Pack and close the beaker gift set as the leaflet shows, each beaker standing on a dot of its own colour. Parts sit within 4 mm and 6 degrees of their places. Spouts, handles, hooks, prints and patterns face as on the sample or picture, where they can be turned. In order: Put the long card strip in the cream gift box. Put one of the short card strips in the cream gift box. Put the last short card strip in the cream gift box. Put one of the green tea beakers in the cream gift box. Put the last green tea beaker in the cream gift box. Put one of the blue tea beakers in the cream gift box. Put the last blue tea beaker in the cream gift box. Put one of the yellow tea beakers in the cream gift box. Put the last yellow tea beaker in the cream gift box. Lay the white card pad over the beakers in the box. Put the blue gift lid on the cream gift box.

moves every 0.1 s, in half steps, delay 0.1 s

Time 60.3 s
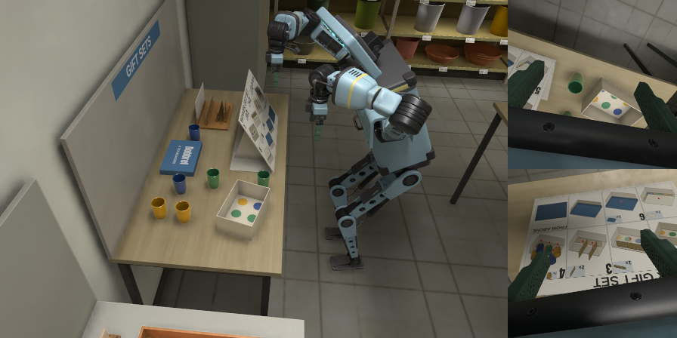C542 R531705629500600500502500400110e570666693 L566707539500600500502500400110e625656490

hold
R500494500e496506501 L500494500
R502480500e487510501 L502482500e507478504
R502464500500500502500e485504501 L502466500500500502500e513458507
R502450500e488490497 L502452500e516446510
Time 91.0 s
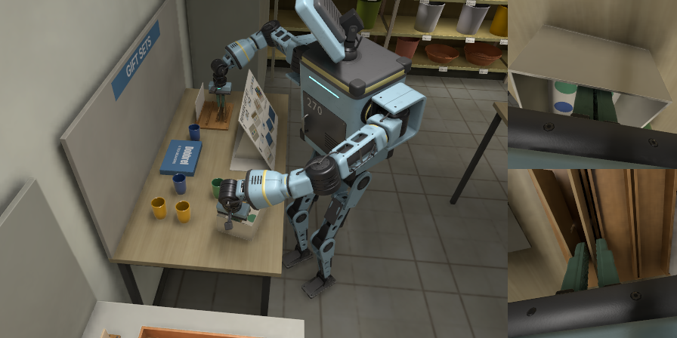C542 R467774680500600500400500509012e531684703 L495775484509596525406499534001e562695464

hold
hold
R500496500
R500476500
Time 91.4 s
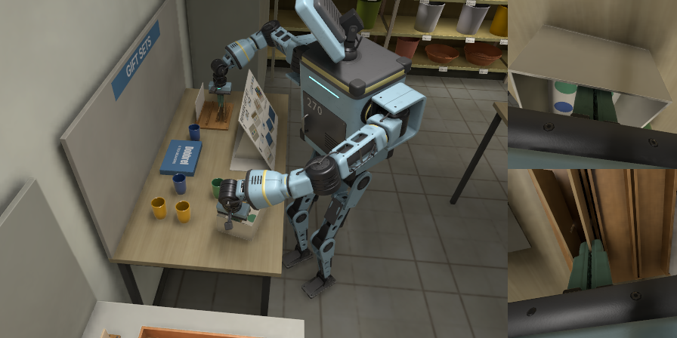C542 R467774680500600500400500509002e532684703 L495775484509596525406499534001e562695464

R500450496
R498424482500498500500
R495416462500494500500
R488438423500486500500e475500491
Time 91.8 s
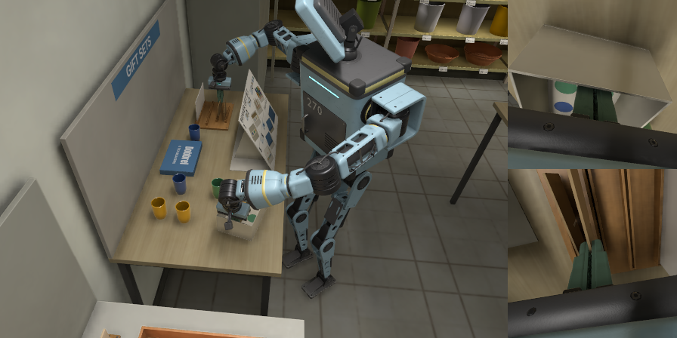C542 R466761678499600500400499508002e535683704 L495774484509596525406499534001e562695464

R480468388502480500500e443500479
R476484368502478500500
R477490366500476498500
R478492368498476500500
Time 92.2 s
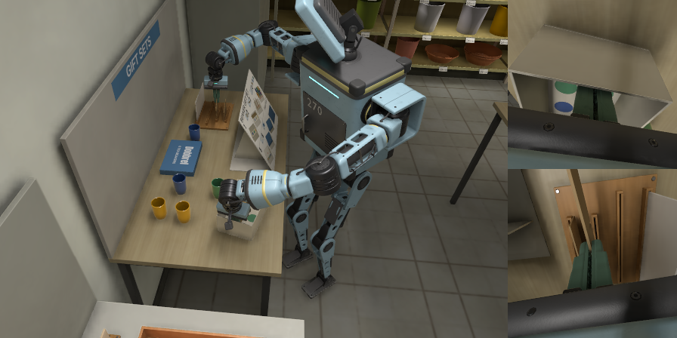C542 R462754654500600501400500494002e519682698 L495774484509596525406500534001e562695464

R480492368498476500500
R484492367500478500500
R486492367500478500500
R492492368500476500500e421486417
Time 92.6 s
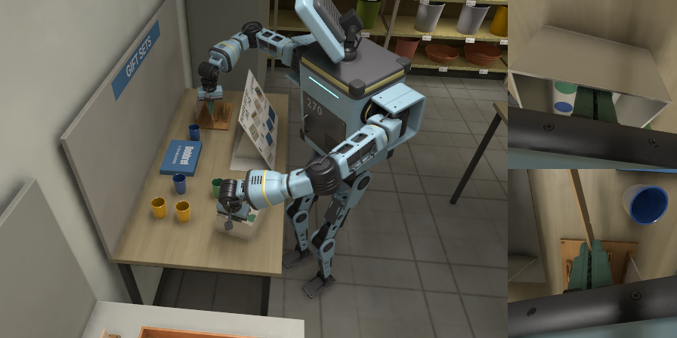C542 R458753625500600501403500477002e500680683 L495774484509596525406499534001e562695464

R502494369498476500500e428484410
R510494368498476500500e436486405
R518496369500476500500
R526496368500474500500
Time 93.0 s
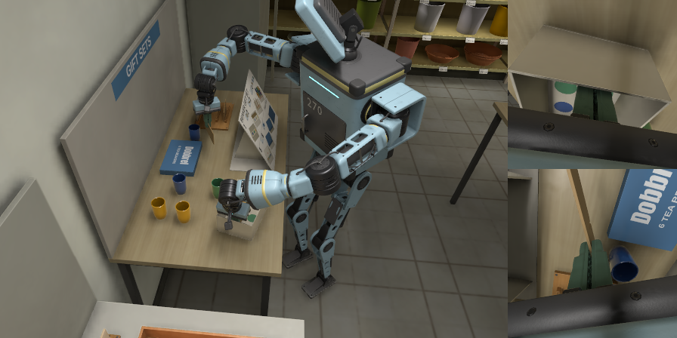C542 R458751597500600501409500459002e486677662 L495774484509596525406499534001e562695465

R532496371500476500500
R541496374498476500500e465496396
R549498377498476500500e473494393
R556498380500476500500e483498391
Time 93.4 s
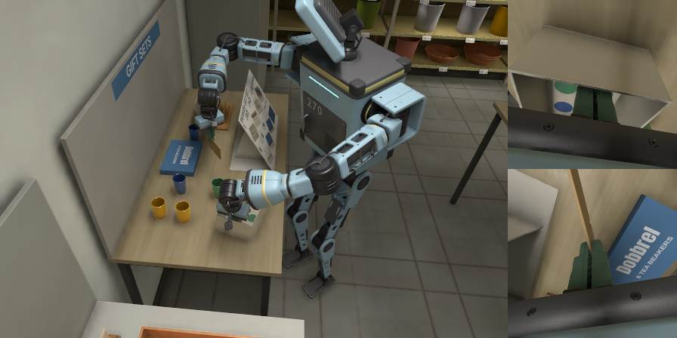C542 R466751569499600501418500443002e478677639 L495775484509596525406499534001e562695464

R562496380498476500500e492500390
R568500385498476500500
R571502386500478500500
R571500386500478500500
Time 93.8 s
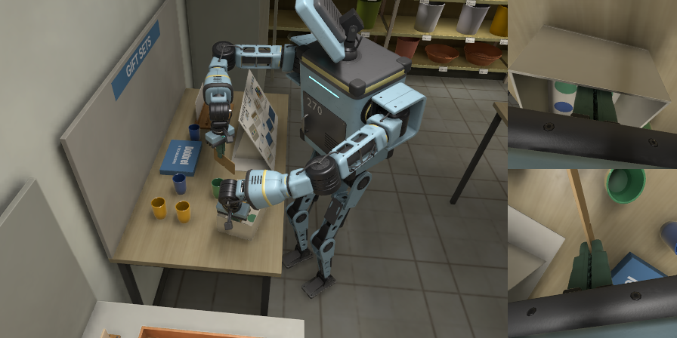C542 R480751544499600500429500430002e478678615 L495775484509596525406499534001e562695464

R569500389500478500500
R566500395498478500500
R559500406498480500500
R544500430498486500500
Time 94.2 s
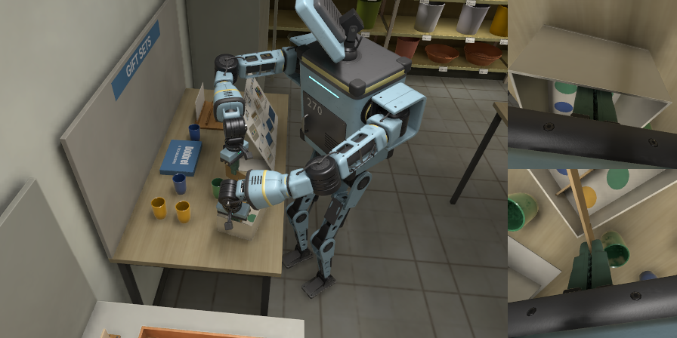C542 R494751520499600500441500419002e484680592 L495775484509596525406499534001e562695464

R529500454500492500500
R513500478500496500500
hold
R498500500
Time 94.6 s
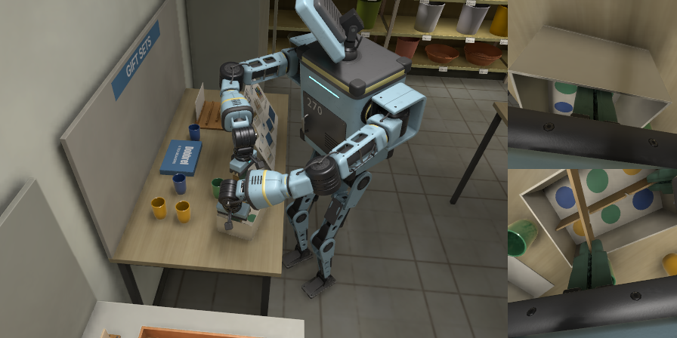C542 R499751511499600500446500416002e487680585 L495775484509596525406499534001e562695464

hold
R500502500
R502514502500498500500
R502526504500496500500
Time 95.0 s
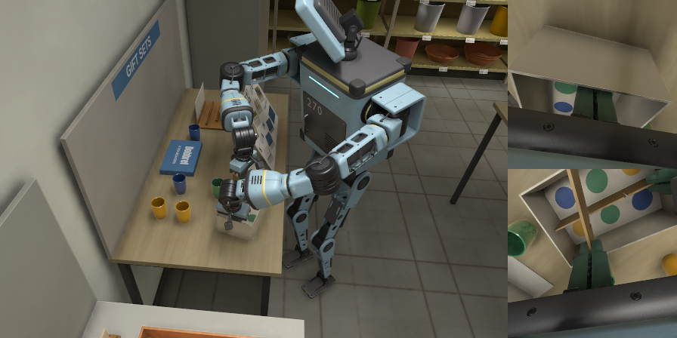C542 R499751511499600500446500416002e487681585 L495774484509596525406499534001e562695464

R500528502500486500500e500508500
R498526498498476500500
R498530496500474500500
R500536496500476500500
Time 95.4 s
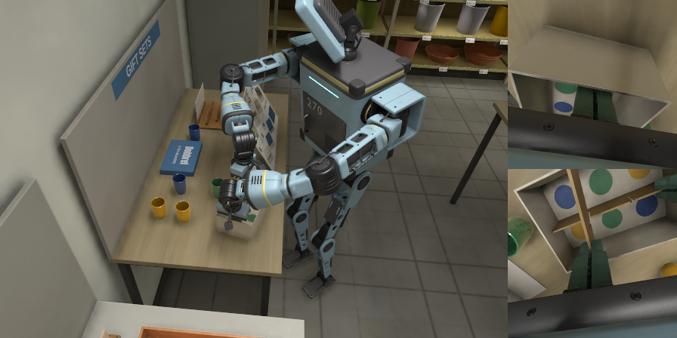C542 R499757512499600500457500410002e487684585 L495775484509596525406499534001e562695464

R500542498500484500500
R500544500
R498538500
R498530500
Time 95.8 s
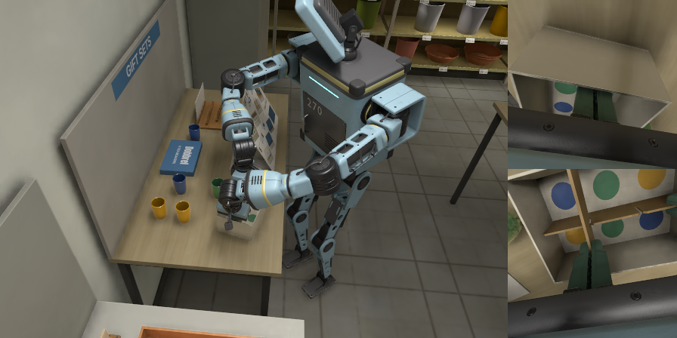C542 R499765511499600500466500406002e488689584 L495775484509596525406499534001e562695464

R500524500
R500520498
hold
R500512500
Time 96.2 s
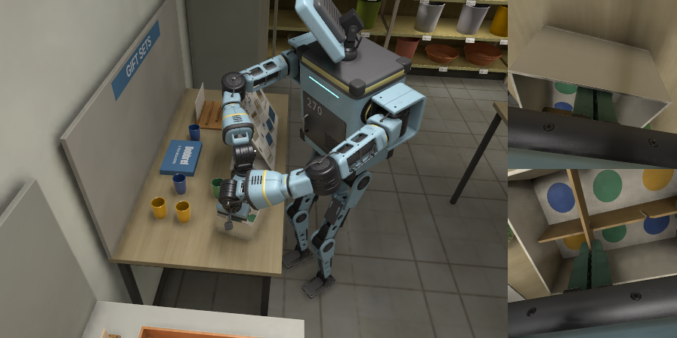C542 R499769511500600500466500406002e489690583 L495775484509596525406499534001e562695464

hold
hold
R500520500 L500500500500500500522
R500530500
R500530498
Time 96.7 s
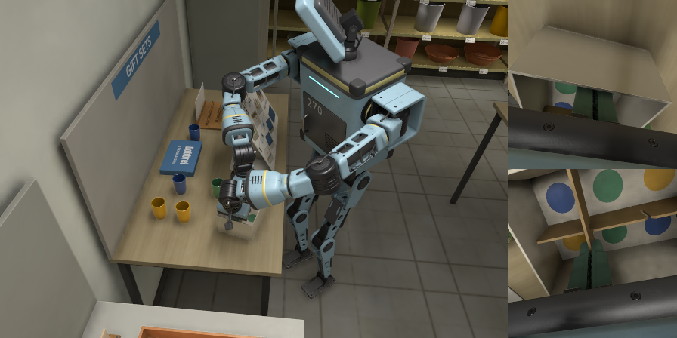C542 R499772511500600500466500406002e489692583 L495775485509596526406499534017e563696464

R498522498
R500522500
R500522500
R500514500
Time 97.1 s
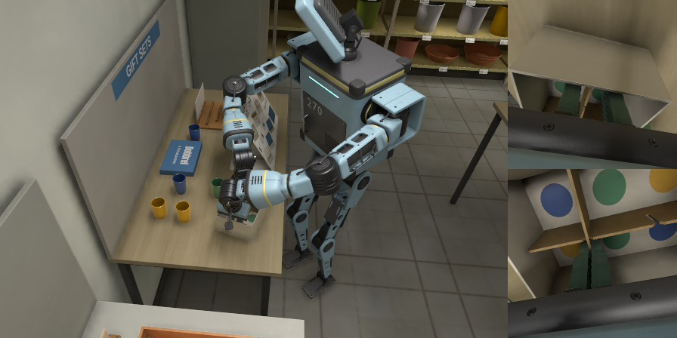C542 R499776511499600500466500406002e490694582 L495774484508596525406499534023e563695464

hold
hold
hold
hold
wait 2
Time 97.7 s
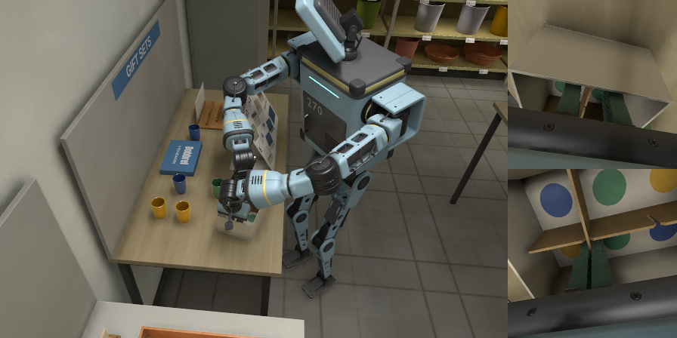C542 R499776511499600500466500406002e490694582 L495775484509596525406499534023e563695464

hold
hold
R500512500500500500522
hold
L498500498
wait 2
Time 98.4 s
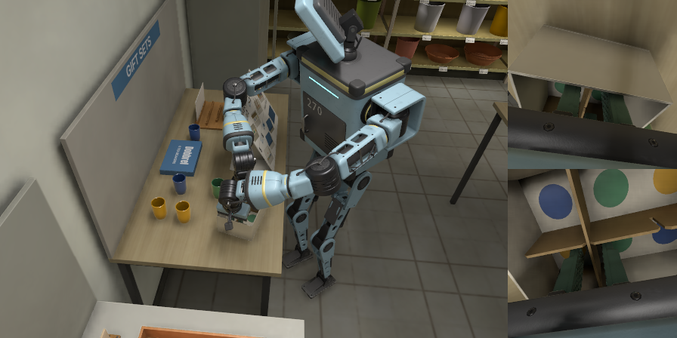C542 R499777511499600500466500406024e490695582 L495774484508596525406499534023e563695464

hold
R500484502 L500488500
R500456500 L500464500e501472490
R495430509500502500500 L507436489496500500500e511452476
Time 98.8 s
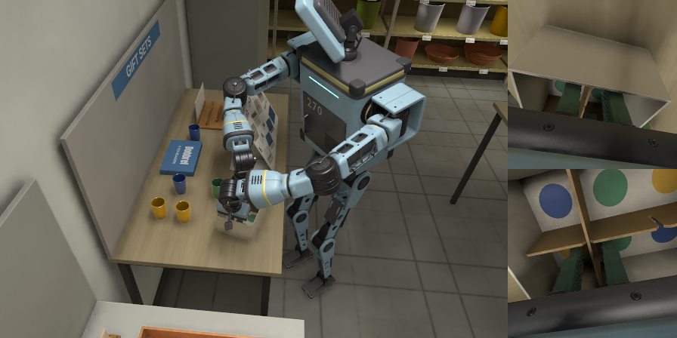C542 R499775511499600500466500406024e489692583 L495772484509596525406499534023e563693463

R487418526500506500500 L518418470492500501500e527440460
R468434554502512498500 L533416441488500503500e546436448
R448466587502520498500 L548428413483500506500e563440440
R435490607502524498500 L558452396483500506500e573454441
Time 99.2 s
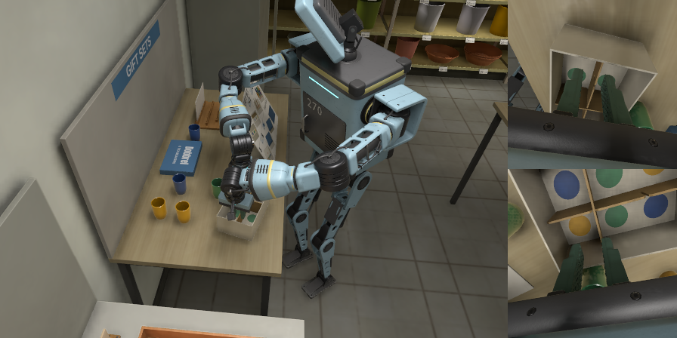C542 R494760519500600500460500409024e482684595 L500755475506598518406499534023e572679452

R430500616502526498500 L564480385484500504500e578474444
R429500614502526498500 L566496385484500504500e575486452
R431500611502526500500 L561500394486500504500e572490461
R433498613504526500500 L550496413488500503500e557492473
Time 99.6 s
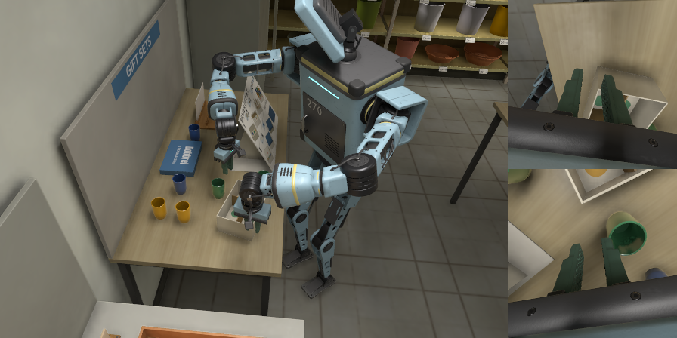C542 R479759544501600501443501418024e477682620 L513751451502600506406500534023e588675442

R438502618504526498500 L537502439492500503500e540498483
R440500618502526498500 L520500463
R446500621502526498500 L508502485498502500500
R457502624502528498500e523494602 L502504498
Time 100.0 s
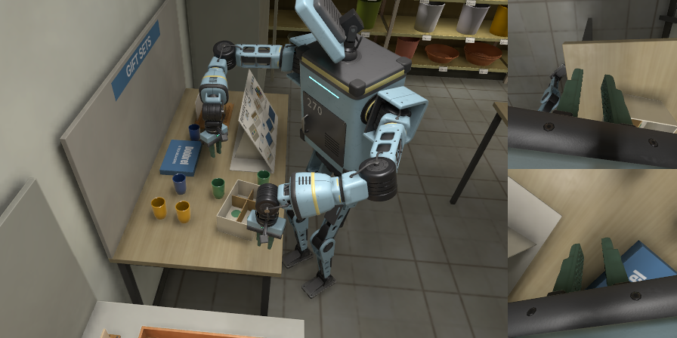C542 R466759569502600502428503431024e479681643 L520751439499600501406499534023e594675439

R465500625502528498500e531492601
R472500628502528500500e539496602
R480500631502528500500e547500599
R488500632502528498500e554502596
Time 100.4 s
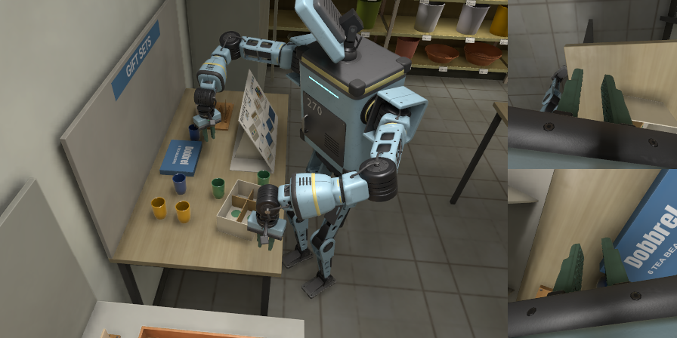C542 R459759596503600502415504447024e487680665 L520751439499600501406499535023e594675439

R494498632502526498500e562502591
R504500630502526498500
R512502630502526498500
R518502631502526498500
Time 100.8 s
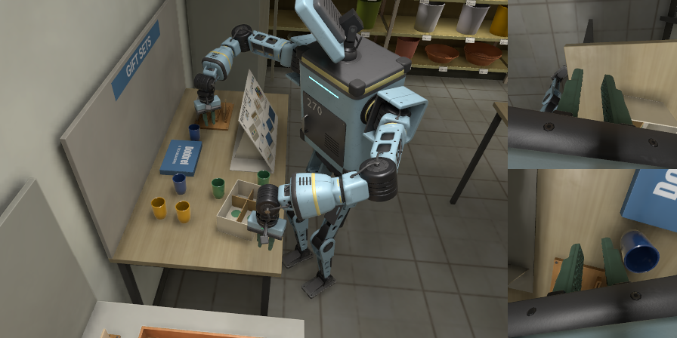C542 R459759625505600502406506465024e502681685 L520751439499600501406499535023e594675439

R520500632502526498500
R522500630502526498500
R522502628502526498500
R521500624502524498500e582508544
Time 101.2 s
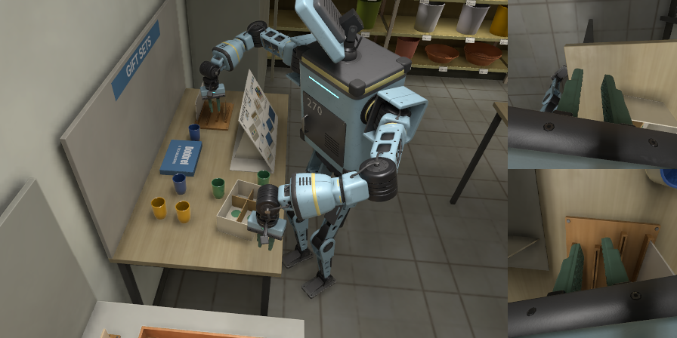C542 R464759653507600501402507484024e521682698 L520751439499600501406499535023e594675439

R520500614502522498500
R517502593500518500500
R512502567500514500500
R507500539502508500500
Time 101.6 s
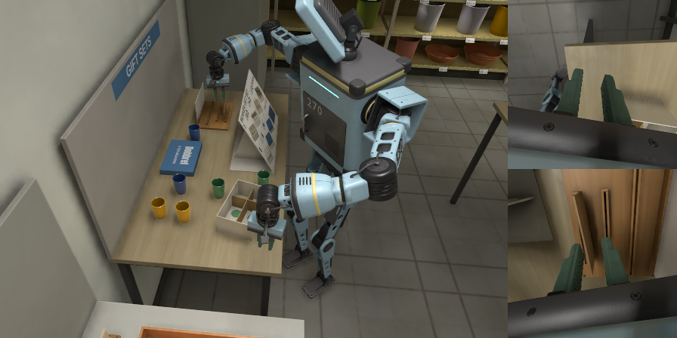C542 R468759676508600500400508500024e533683704 L520751439500600501406499535023e594675439

R502500514
hold
R500500500
hold
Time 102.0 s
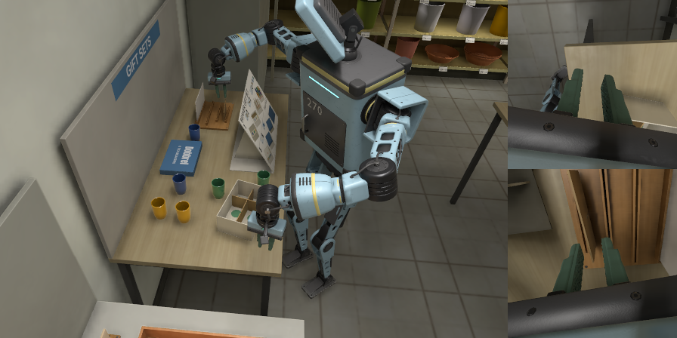C542 R469759679508600500400508502024e534683704 L520751439500600501406499535023e594675439

R506510501
R516530500500502498500
R520546500
R514548500e496504499
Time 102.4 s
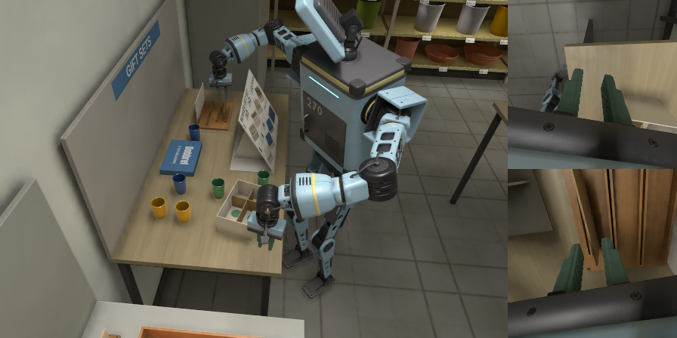C542 R472765679509600500400509503024e534683704 L520751439500600501406499535023e594675439

R506546501e492508497
R500540500
R500528498
hold
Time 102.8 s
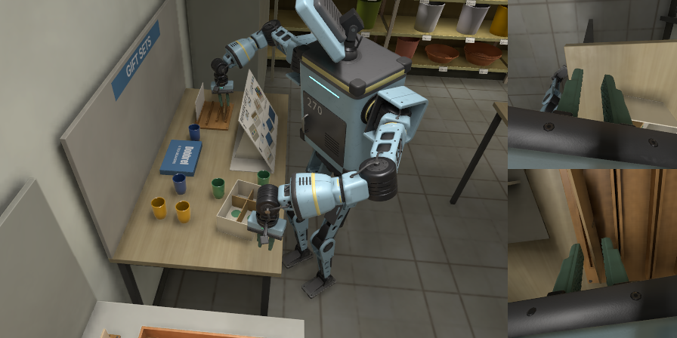C542 R472773679509600500400509502024e531683703 L520751439500600501406499535023e594675440

hold
hold
R500500502500500500476
hold
